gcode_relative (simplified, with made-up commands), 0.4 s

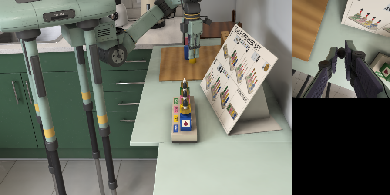R 485 -300 1057, 0 1 -100, -6 -100 -1, 12. Base. Camera -245 -1577 1585, 33 83 -44, 91 -40 -7

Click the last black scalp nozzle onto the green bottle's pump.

G91 G1 X-57.8 Y-72.1 Z11.5 A0.0 B0.0 C0.0 S0.2
